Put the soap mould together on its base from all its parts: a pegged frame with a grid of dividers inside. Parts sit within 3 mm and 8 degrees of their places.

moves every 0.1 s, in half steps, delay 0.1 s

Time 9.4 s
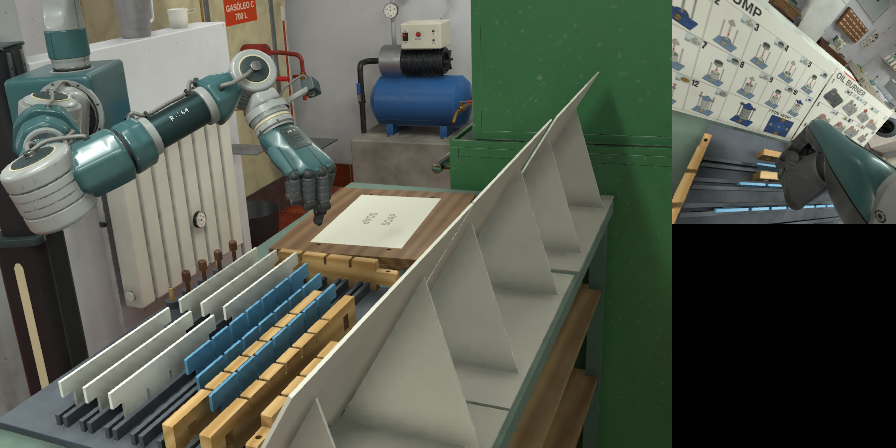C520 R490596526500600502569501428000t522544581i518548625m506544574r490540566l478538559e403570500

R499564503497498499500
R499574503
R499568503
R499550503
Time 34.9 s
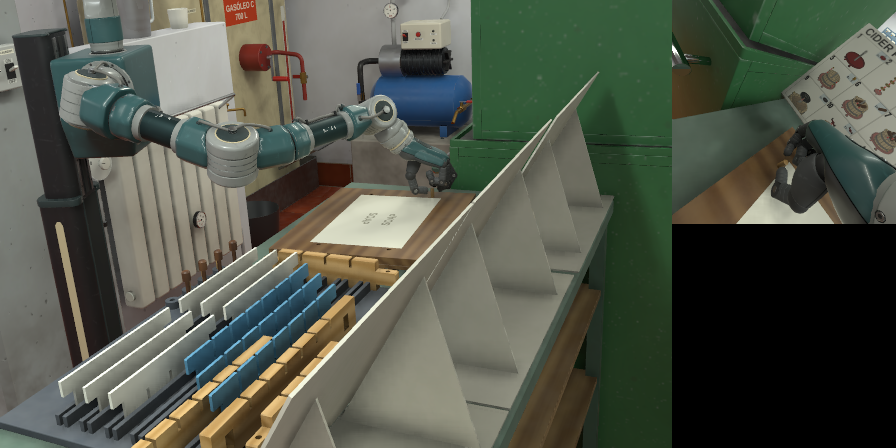C520 R547632654508600504599492508008t517530606i518564607m506543574r490540565l479539558e449589603

R492416496500502500500
R482402491500506500500l500500501
R459414471500514500500e487462460
R433444448501524502500
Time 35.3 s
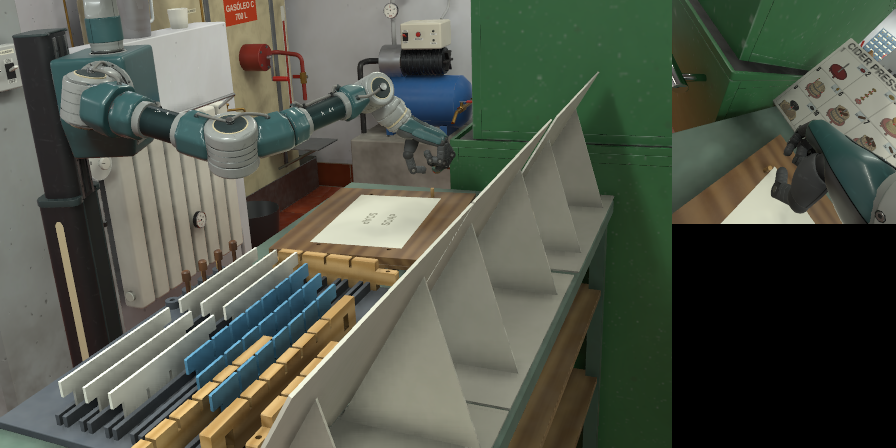C520 R546620653508600504599492507009t517530606i518564607m507543574r490540566l478539559e450583601

R414474429501532502500
R409490424501534502500
R409498426501534504500
R409500426501534504500
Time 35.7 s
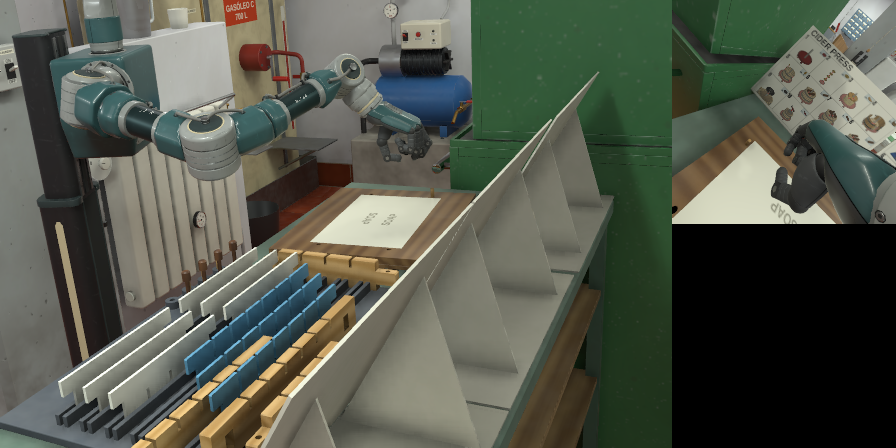C520 R530610640508600503599492486009t517530606i518564607m507543574r490540566l478539559e441581587

R409500426501534504500e436498438
R409500424501534504500e436492443
R409502426501534504500e432492446
R409502426499534504500e429490449
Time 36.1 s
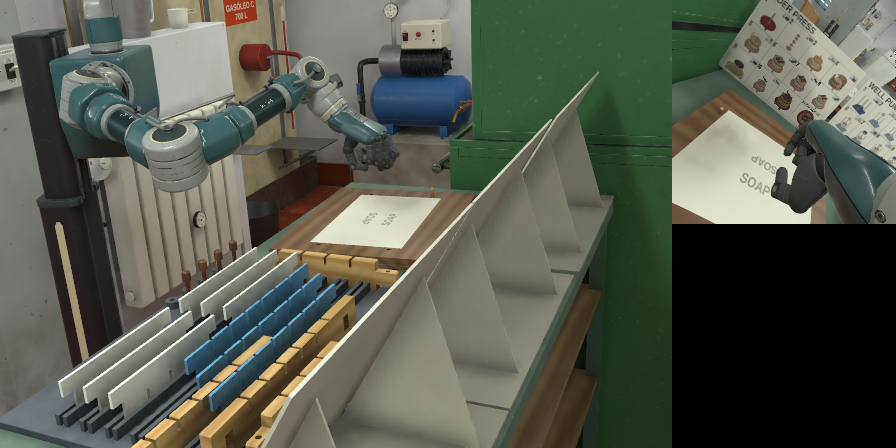C520 R512610624507600503593495463009t517530606i518564607m507543574r490540566l478539559e428580574

R407500427499534503500
R407500425501536502500
R407502425501536504500
R409500424501534504500
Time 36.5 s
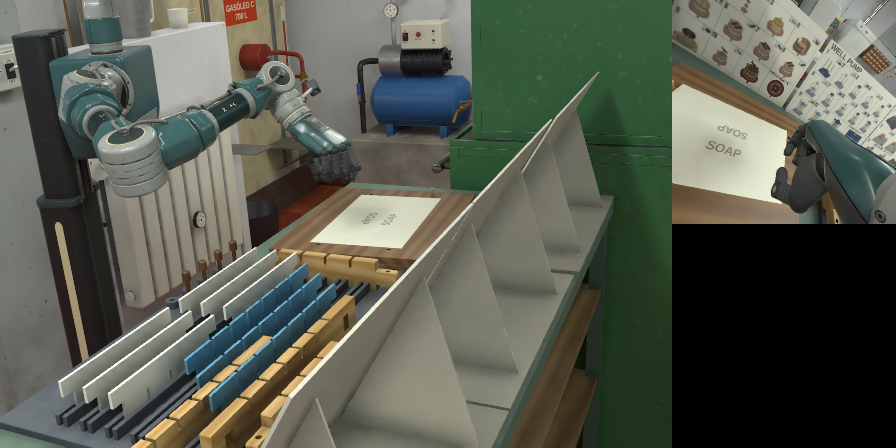C520 R494610609506600502582496442009t517530606i518564607m507543574r490540566l478539559e412578564

R409502426501534504500
R409500426501534504500
R409500426501534504500
R409500426499534503500
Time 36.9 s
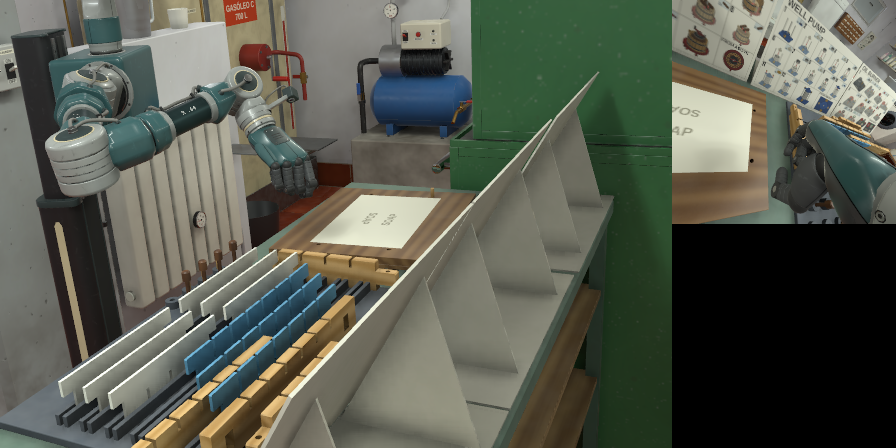C520 R476610593504600502565499424009t517530606i518564607m507543574r490540566l478539559e394574557

R409500426499534503500
R409500426501534504500
R409498426501534504500
R409500426501534502500
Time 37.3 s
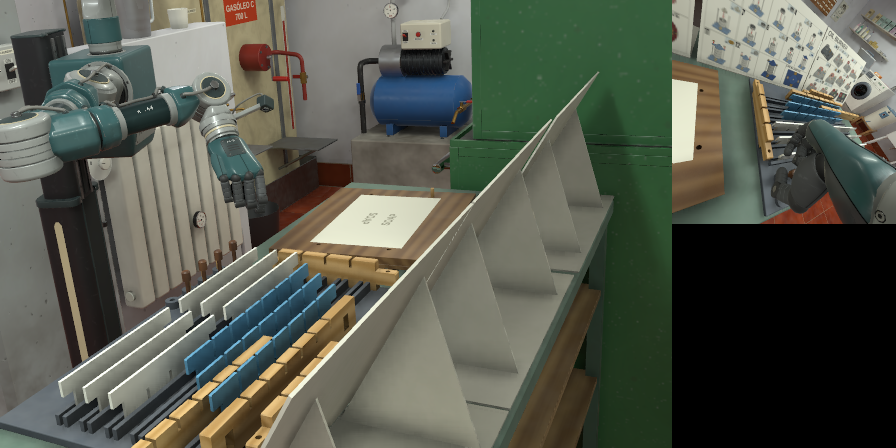C520 R458611577503600501545500411009t517530606i518564607m507543574r490540566l478539559e374566555

R410504428501532502500
R410512428501532502500e407458525
R426536438501528502500
R445564452501522502500
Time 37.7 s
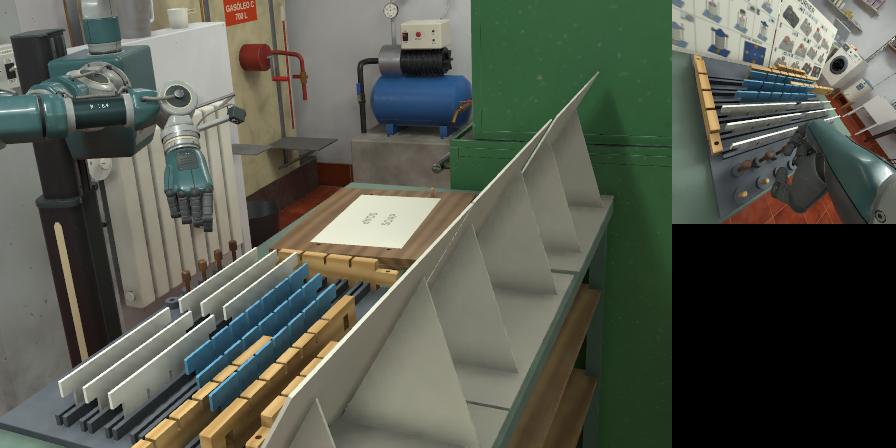C520 R439612561502600502523501403009t517530606i518564607m507543574r490540566l478539559e354556558

R469578474499512503500
R489570491
R500544500
R501518502
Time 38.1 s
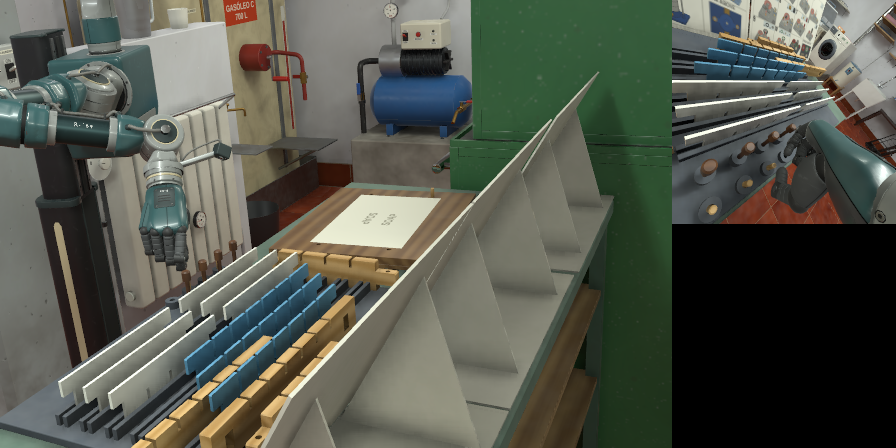C520 R432626554501600502513502401009t517530606i518564607m507543574r490540566l478539559e350553560

hold
hold
hold
hold
